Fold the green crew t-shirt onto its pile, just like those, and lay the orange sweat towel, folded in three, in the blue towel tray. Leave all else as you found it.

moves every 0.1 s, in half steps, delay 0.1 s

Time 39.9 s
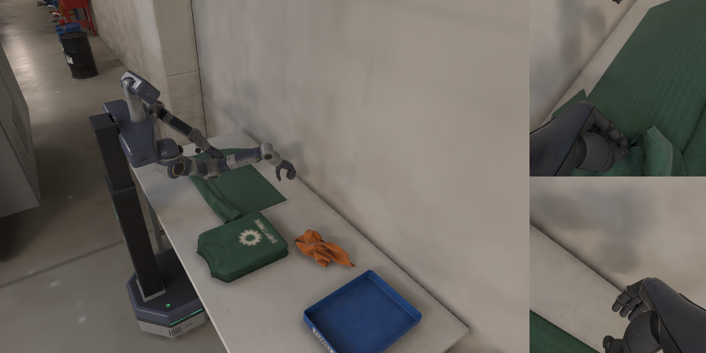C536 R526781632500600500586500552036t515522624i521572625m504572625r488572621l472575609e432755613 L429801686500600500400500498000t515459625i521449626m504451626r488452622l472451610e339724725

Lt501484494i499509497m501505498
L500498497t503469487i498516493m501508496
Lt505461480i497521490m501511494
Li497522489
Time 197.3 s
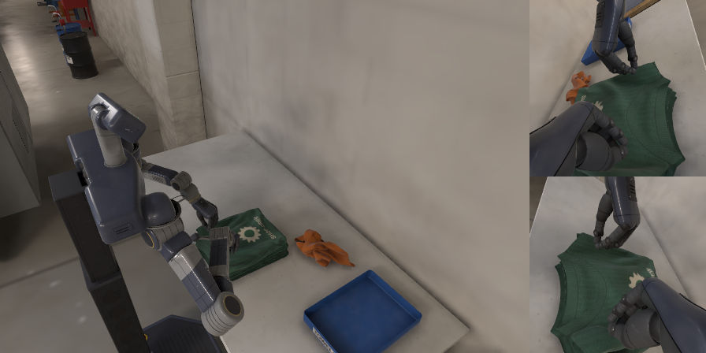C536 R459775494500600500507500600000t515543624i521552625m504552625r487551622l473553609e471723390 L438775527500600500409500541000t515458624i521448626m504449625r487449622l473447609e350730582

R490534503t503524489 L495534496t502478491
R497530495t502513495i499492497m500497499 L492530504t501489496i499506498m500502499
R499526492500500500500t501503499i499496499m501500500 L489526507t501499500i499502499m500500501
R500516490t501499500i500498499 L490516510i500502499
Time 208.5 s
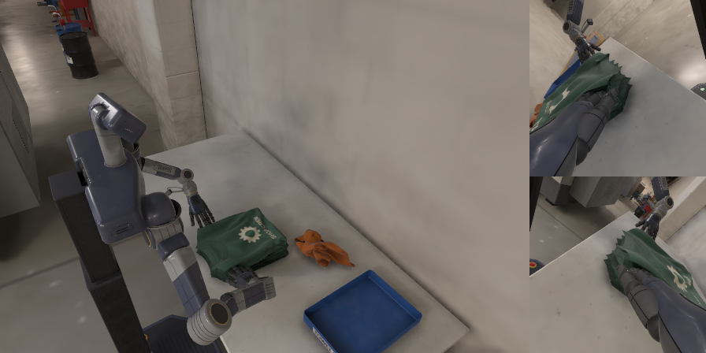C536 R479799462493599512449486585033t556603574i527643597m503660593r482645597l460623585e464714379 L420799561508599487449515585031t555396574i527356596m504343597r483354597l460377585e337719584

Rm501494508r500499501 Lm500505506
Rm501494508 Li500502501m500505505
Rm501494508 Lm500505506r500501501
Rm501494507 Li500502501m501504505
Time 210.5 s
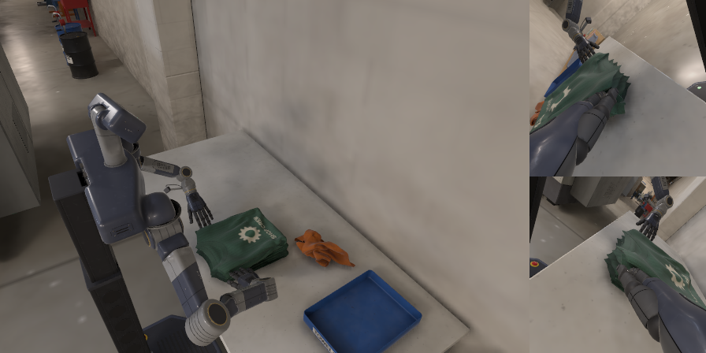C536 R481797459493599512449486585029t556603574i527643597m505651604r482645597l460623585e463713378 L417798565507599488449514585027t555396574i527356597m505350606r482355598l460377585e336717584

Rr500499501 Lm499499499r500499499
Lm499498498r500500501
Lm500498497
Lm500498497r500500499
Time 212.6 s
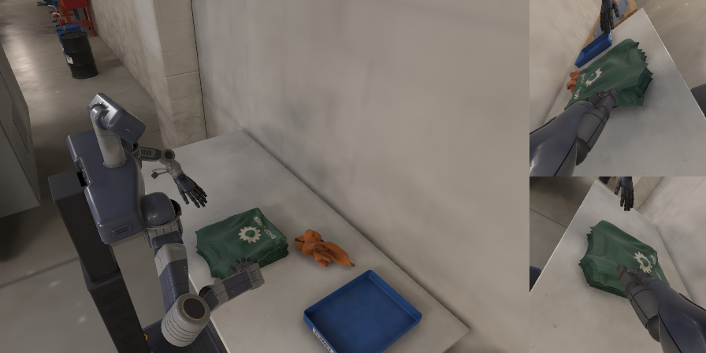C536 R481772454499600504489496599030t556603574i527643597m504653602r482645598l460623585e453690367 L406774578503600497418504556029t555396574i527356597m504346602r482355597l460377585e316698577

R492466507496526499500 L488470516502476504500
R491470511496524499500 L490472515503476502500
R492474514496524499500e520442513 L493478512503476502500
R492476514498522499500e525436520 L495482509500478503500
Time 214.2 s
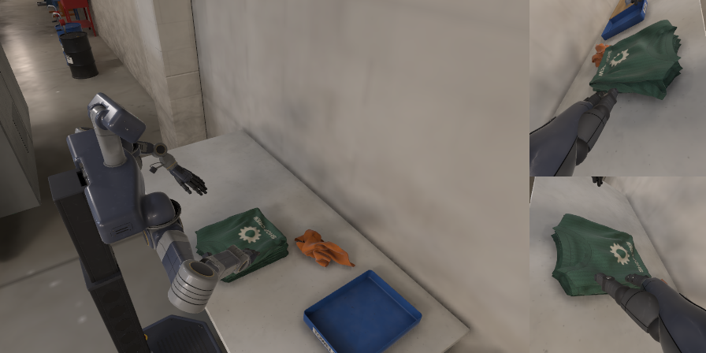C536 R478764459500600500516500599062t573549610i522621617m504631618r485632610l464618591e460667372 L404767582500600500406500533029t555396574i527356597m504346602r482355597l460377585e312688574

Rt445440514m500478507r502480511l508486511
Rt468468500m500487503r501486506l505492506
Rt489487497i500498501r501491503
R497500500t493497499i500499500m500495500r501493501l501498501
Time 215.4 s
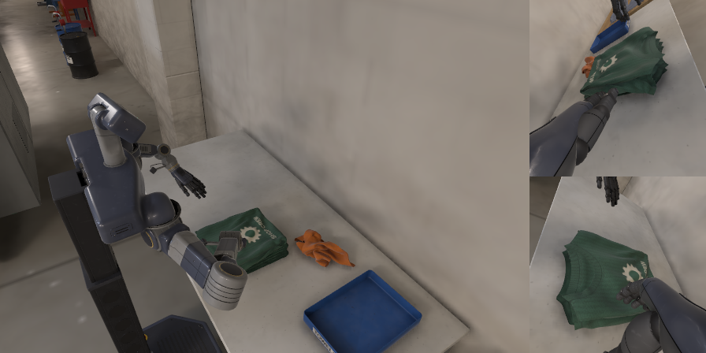C536 R467765481500600497498503600084t515497624i521595626m504597625r488596621l472596606e480684385 L404775587505600496415506552029t555396574i527356597m504346602r482355597l460377585e315699576

R459506575498482499500t500505500i500496500m500495500r500495500 L499534507497522495500
R460508573497482500500t500508500i500495500m500492500r500495500l500496502 L499534507498522496500
R459508575499480502500t500504500m500495500r500495500l500495502 L499534504498522496500e529524518
R459508575500480500500t500504500i500496500m500495500r500495500l500492501 L500536503497522495500e529520518
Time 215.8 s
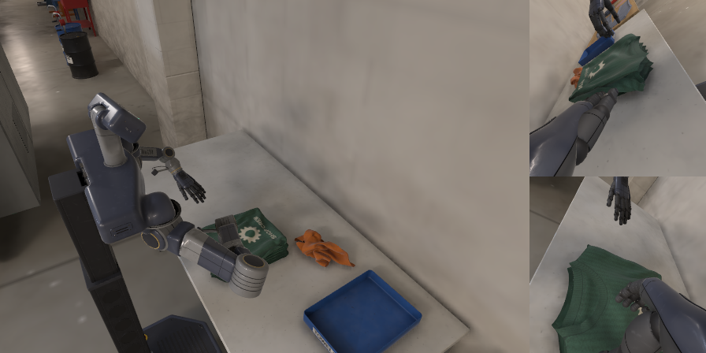C536 R457767500501600495481505598070t515504625i521589625m504589625r488589621l472590609e492695405 L404784588508599492427511567029t555396574i527356597m504346602r482355597l460377585e321706579

R459510572498482499500t500504500i500495500m500495500r500495500 L500538500497522495500e530526513
R460512570498484499500m500495500r500495500 L498538499498520496500
R460514570500484500500t500504500i500495500m500495500e514522600 L500540497497518498500
R460518570500486500500t500504500e507516602 L502542494497514498500
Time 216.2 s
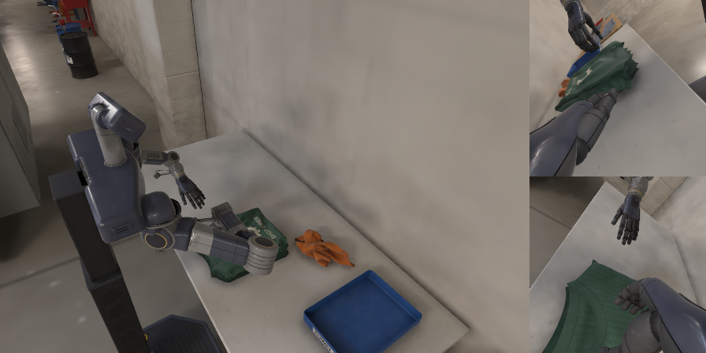C536 R449770516502600494469506595060t515509625i521583625m504583625r488583621l472584609e498700428 L404793588509599488438516577029t555396574i527356597m504346602r482355597l460377585e327712581

R463524570498486499500t500507500i500496500 L505544491497512498500
R463528570498488499500t500501500i500499500 L506544489497514498500
R463528563500488500500t500500499 L509542489495512496500
R468528554501488498500t500499500i500501500 L510540487497510498500e535524507
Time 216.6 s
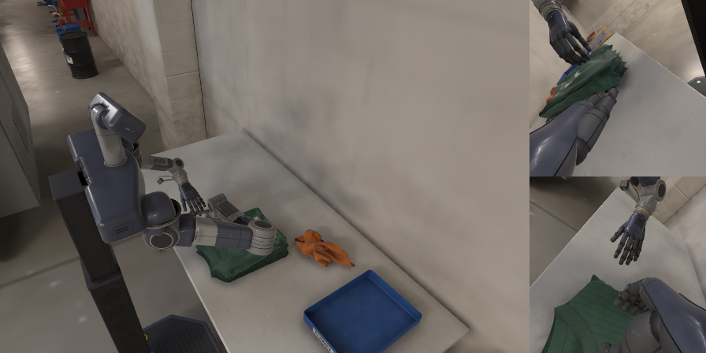C536 R441776532503600492460509591055t515512624i521581625m504582625r488583621l472584609e496705449 L406803586511598483446520582029t555396574i527356597m504346602r482355597l460377585e334719582

R475524544501492498500 L507532488498508499500
R481518534500494500500 L505524491498506499500
R489508517 L503512492498504499500
hold
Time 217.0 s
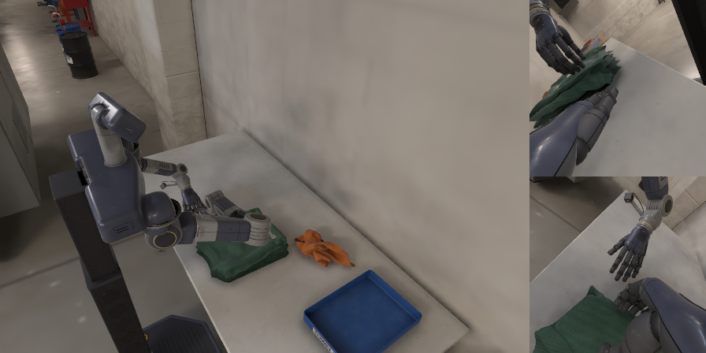C536 R437780538504600492457509590056t515512625i521582625m504582625r488583621l472584609e493707458 L407807585511598482450521584029t555396574i527356597m504346602r482355597l460377585e339722582

hold
hold
hold
hold
R500500497
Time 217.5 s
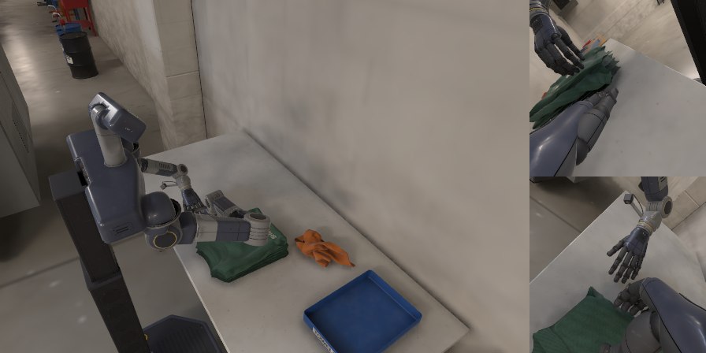C536 R438780538504600492457509590056t515512625i521582625m504582625r488583621l472584609e493707458 L407807585511598482450521584029t555396574i527356597m504346602r482355597l460377585e339722582

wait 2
R497500498
R495502503500498500500
R494506508503496500500
R494508508503496500500
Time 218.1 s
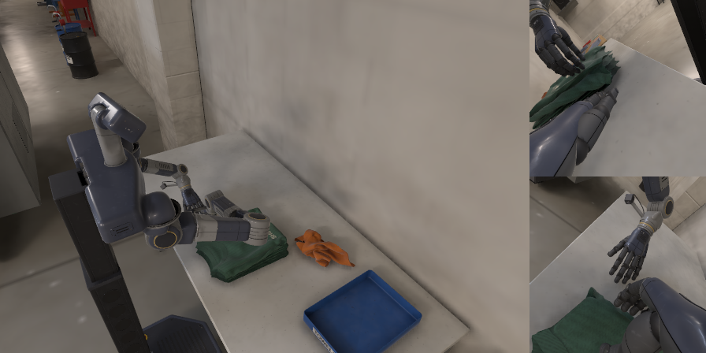C536 R437781539504600493455508589056t515512625i521582625m504582625r488583621l472584609e492708459 L407807585511598482450521584029t555396574i527356597m504346602r482355597l460377585e339722582

R493512505502496501500e496500512
R496512502
R498514499503498500500
R500516497
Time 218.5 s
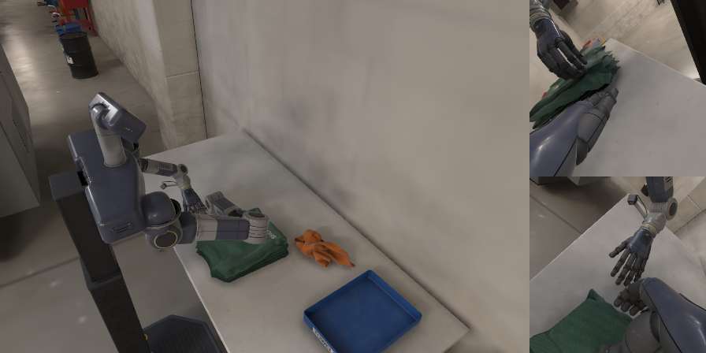C536 R436784540503600494453507588056t515512625i521582625m504582625r488583621l472584609e492709460 L407807585511598482450521584029t555396574i527356597m504346602r482355597l460377585e339722582

R500516497502500501500
R500514497
R500512497502500501500
R500508497
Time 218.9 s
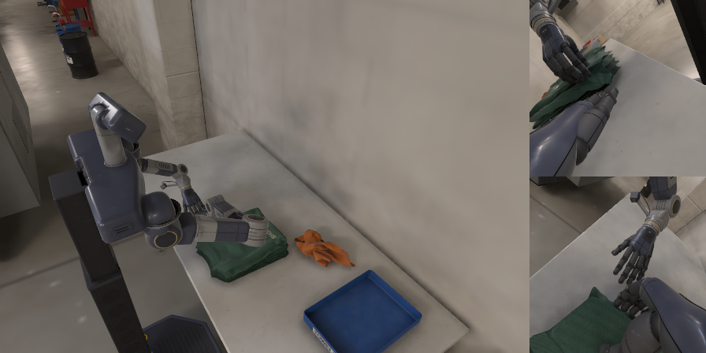C536 R436787540503600495453506588056t515512625i521582625m504582625r488583621l472584609e491711460 L407807585511598482450521584029t555396574i527356597m504346602r482355597l460377585e339722582

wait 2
R500500497
hold
Rt500499500
R498502496504500501500
R498502496506500502500
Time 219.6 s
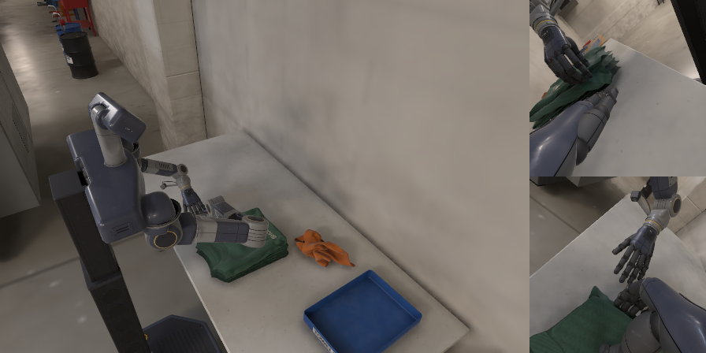C536 R436788540502600496453505588056t515511625i521582625m504582625r488583621l472584609e491712459 L407807585511598482450521584029t555396574i527356597m504346602r482355597l460377585e339722582

R501502496508500503500
R501502496508500503500t500503500i500498500m500497500r500497500l500498500
R502502494t500506500i500497500m500498500r500494500l500494500 L500500497
Rt500503500i500497500m500497500r500497500l500496500
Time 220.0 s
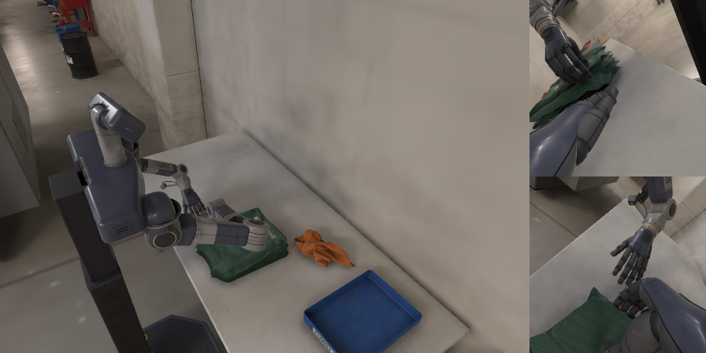C536 R436787540501600500453501588054t515512624i521581625m504581625r488582621l472583609e491713456 L407807585511598482450521584029t555396574i527356597m504346602r482355597l460377585e339722582

R502504494t500501500i500499500m500499500r500495500l500496500
R501504493t500511499i500495499m500497499r500496500l500497500
R501502493t500503500i500497500m500497500r500497500
R501502493t500505500i500495500m500495500r500495500l500496500
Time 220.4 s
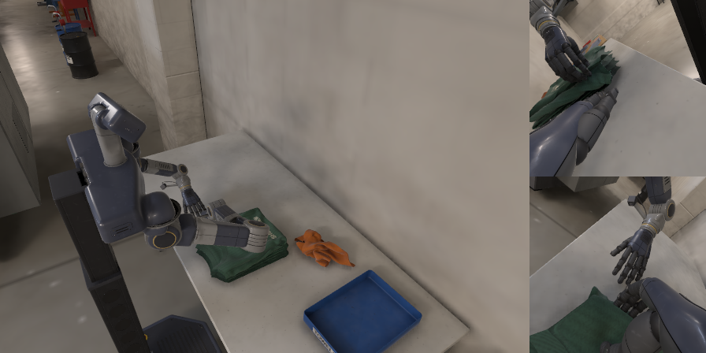C536 R437787539501600499453501588046t515516624i521576625m504578625r488575621l472577609e492713455 L407808585511598482450521584029t555396574i527356597m504346602r482355597l460377585e339722582

R502502494t500504500i500496500
R502502494t500504500i500495500m500495500r500495500l500495500
Rt500504500i500495500m500495500r500496500
R501504493t500508500i500496500m500495500r500495500l501494500
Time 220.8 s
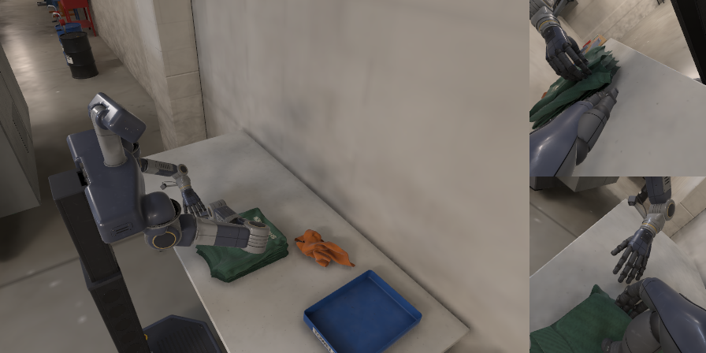C536 R437787539500600500453501588039t515519624i521572625m504573625r488571621l472573609e492713454 L407807585511598482450521584029t555396574i527356597m504346602r482355597l460377585e339722582

Rt500505500i500495500m500495500
R502502494t500508500i500495500m500495500r500495500l500495500
R502502494t500505500m500495500
R502504494t500509500i500495500m500495500r500495500l500495500
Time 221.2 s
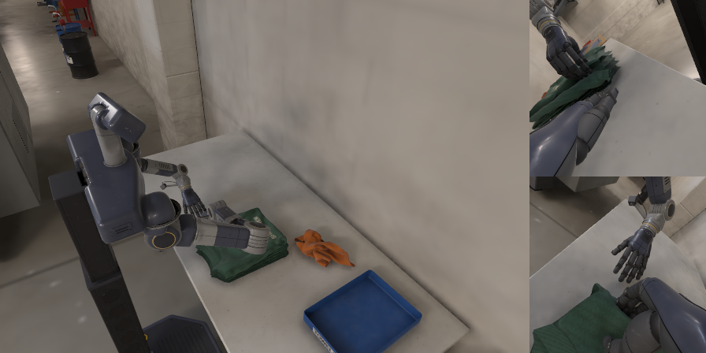C536 R437787538501600500453501588028t515523625i521566625m504567625r488565621l472567609e492713453 L407807585511598482450521584029t555396574i527356597m504346602r482355597l460377585e339722582

R502504494t500506500i500495500m500495500r500496500
R501502493t500510500i500495500m500495500r500495500l500495500
R501504493t500501499i500495500m500495500r500496500l500496500
Rt500511497i500495499m500498499r500495500l500495500
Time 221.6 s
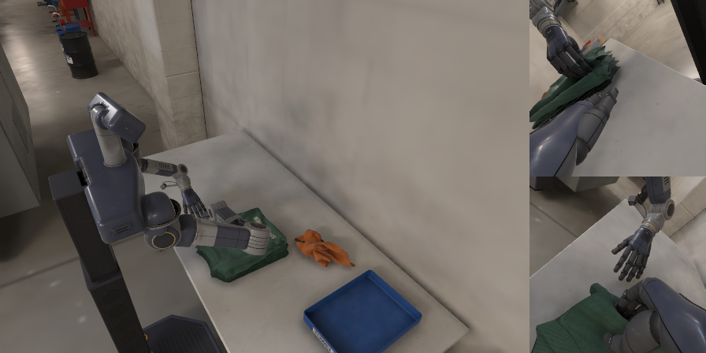C536 R438787537501600500453501588018t515528625i521561626m504561625r488560622l472562609e492713452 L407807585511598482450521584029t555396574i527356597m504346602r482355597l460377585e339722582

R499504494t502525492i500488496m500494498r500495500l500495500
R501502493t504536485i499483493m500492496
Rt504530486i499485493m500492497
Rt504528486i499485493r500498500l500498500
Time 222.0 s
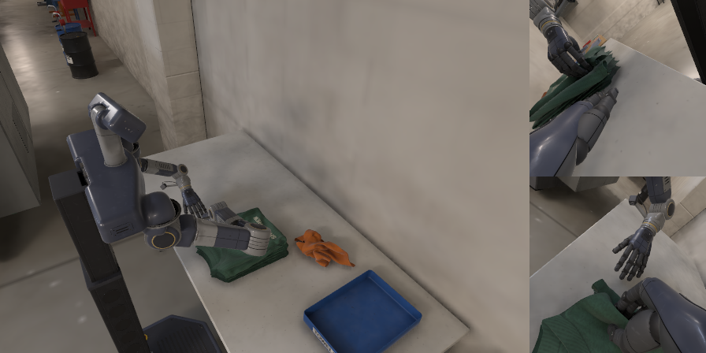C536 R438787536500600500453500588002t515539622i521556624m504557624r488555622l472556609e493713452 L407807585511598482450521584029t555396574i527356597m504346602r482355597l460377585e339722582

Ri499484493m501492497r500497500
Rt504528486
Ri499483493m501491496r500497499l501499500
Rr500497499l501499500
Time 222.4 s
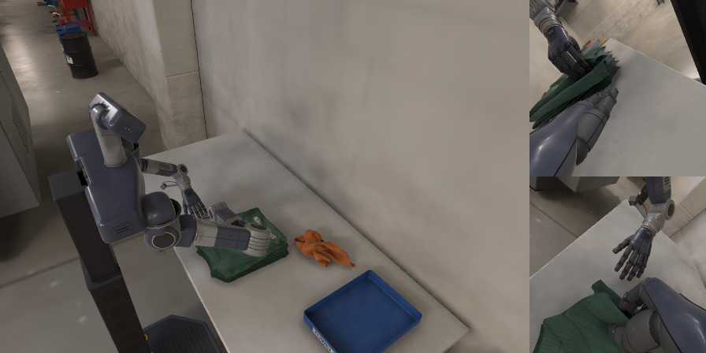C536 R438787536500600500453500588002t514539622i518556624m505556624r487554622l472554609e493713451 L407807585511598482450521584029t555396574i527356597m504346602r482355597l460377585e339722582

Rt505529486i502482493
Rl500499500
Rm500491496l500499500
Rt503530485i495482492m500490496r500497499l500498500
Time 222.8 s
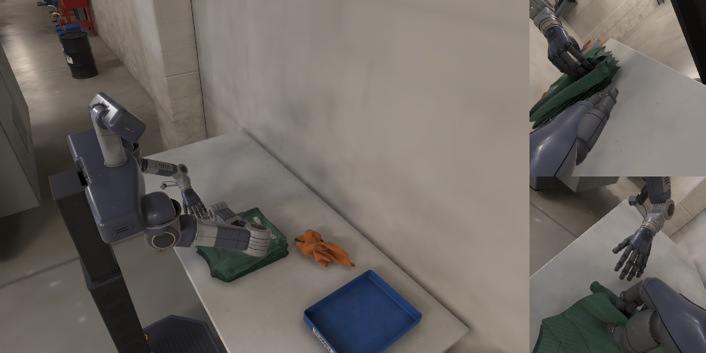C536 R438787536500600500453500588002t517539623i526555625m505557625r487553622l473553609e493713451 L407807585511598482450521584029t555396574i527356597m504346602r482355597l460377585e339722582

Rm500489496
Ri497481492
hold
Ri503480492
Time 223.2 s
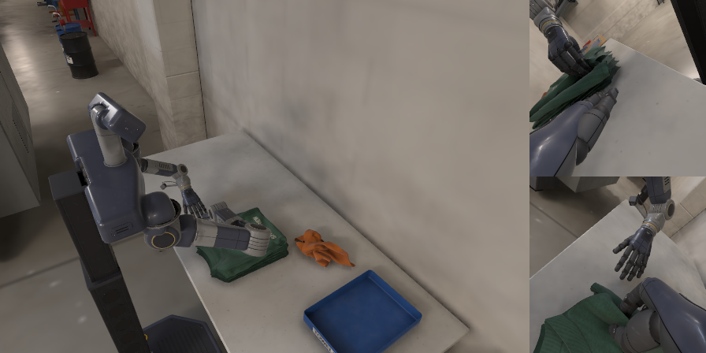C536 R438787536500600500453500588002t515539623i520556625m504556625r487552622l473552609e493713451 L407807585511598482450521584029t555396574i527356597m504346602r482355597l460377585e339722582

Rr501497500
Rt504531484m500489495l500499500
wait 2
R501498496
R503494492i498480491
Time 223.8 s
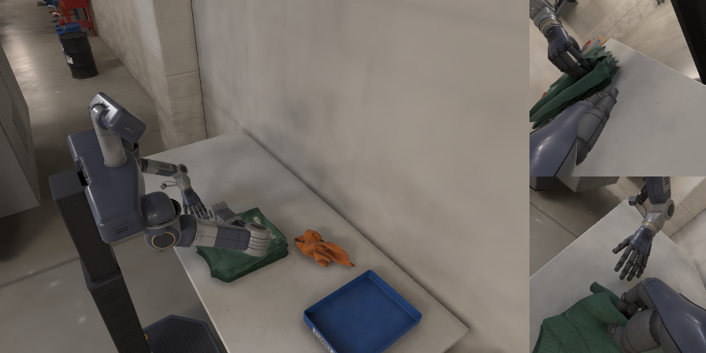C536 R438787536500600500453500588002t515539623i522555626m503555625r487551623l473551609e493713451 L407807585511598482450521584029t555396574i527356597m504346602r482355597l460377585e339722582

R504490488
R505488487
R507484488
R507484488e508482493
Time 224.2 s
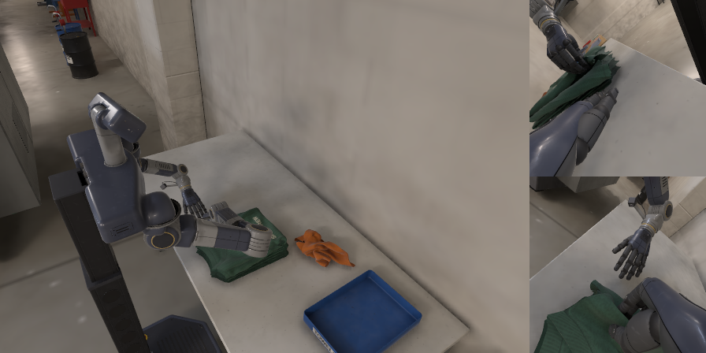C536 R440785534500600500453500588002t513539623i516556625m503555625r487551623l473551609e494711449 L407807585511598482450521584029t555396574i527356597m504346602r482355597l460377585e339722582

R507484488
R505484487
R507484488
R506486489
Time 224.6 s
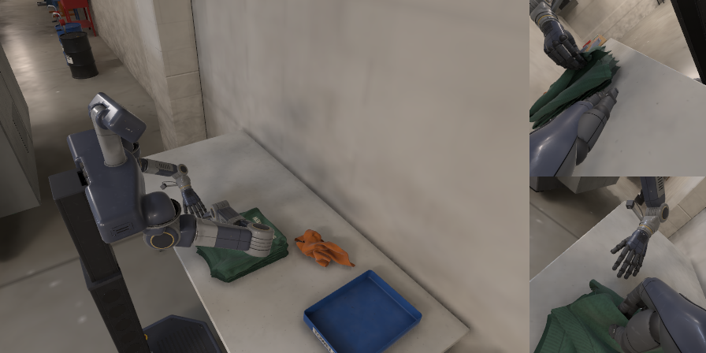C536 R442781531500600500453500588002t513539623i516556625m503555625r487550622l473551609e495708446 L407807585511598482450521584029t555396574i527356597m504346602r482355597l460377585e339722582

R505488491
R503490492
R502494494
hold
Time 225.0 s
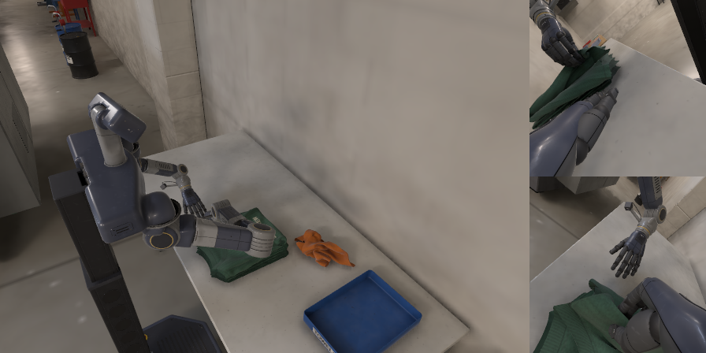C536 R442780530500600500453500588002t513539623i516556625m503555625r487550622l473551609e496707445 L407807585511598482450521584029t555396574i527356597m504346602r482355597l460377585e339722582

hold
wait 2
R499496494 L499488494
R501492493 L499478492
R505488491 L498470486
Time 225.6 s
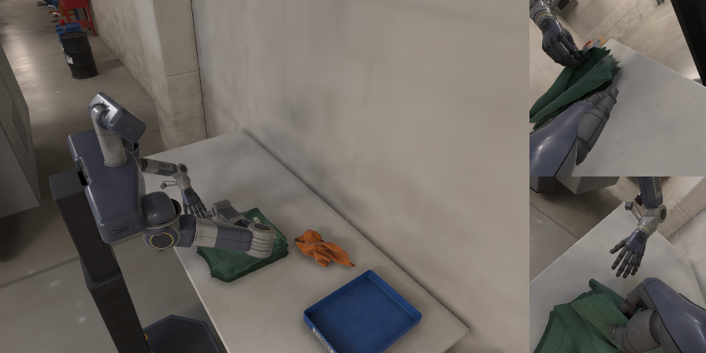C536 R443779530500600500453500588002t513539623i516556625m503555625r487550622l473551609e496706444 L407805584511598482450521584029t555396574i527356597m504346602r482355597l460377585e337721582

R506486489 L499464482e482480501
R506486489 L503462477498500499500e483480502
R506486489 L505464474
R506486489 L505472471498500499500
